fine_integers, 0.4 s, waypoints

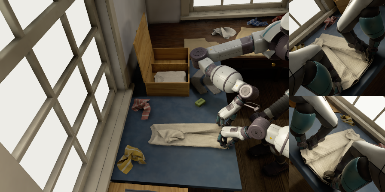R 573 90 25, 6 0 -100, 100 -4 6, 0, tips 22 44 154, 29 65 155, 5 65 156. L 624 207 25, 5 -4 -100, -73 68 -7, 0, tips 19 -44 154, 25 -64 155, 5 -62 153. Base. Camera 1153 883 1156, -12 -73 -67, -96 26 -11
57272,8959,2458,22374,21460,600,24,2165,4445,15401,2924,6530,15470,452,6488,15555,62352,20668,2534,-12494,28459,-920,0,1925,-4435,15366,2530,-6431,15505,508,-6247,15310,0,0,0

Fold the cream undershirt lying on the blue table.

57775,8627,4859,22405,21458,552,0,2466,7442,14205,2883,4848,14790,615,5396,15036,62859,20623,5205,-12498,28449,-917,0,2458,-7339,14296,2889,-4318,14710,598,-5654,14993,3,1,0
